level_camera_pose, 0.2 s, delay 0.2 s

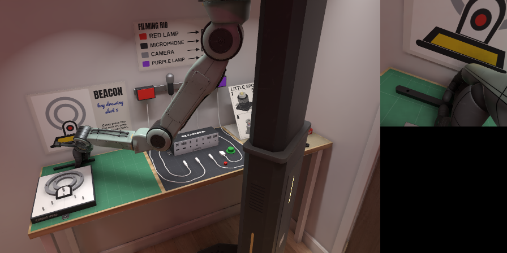R -567 691 1002, -29 96 -6, -26 -2 96, 0, tips 23 42 128, 24 70 130, 8 53 84, -13 48 75. Base. Camera 1493, -1 45 89, 100 3 0
R358673501471596494474498596000t500500500i500500500m500500500r500500500 B500500500

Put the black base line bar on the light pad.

R358668501t501505498i501495498m500500495r500501496
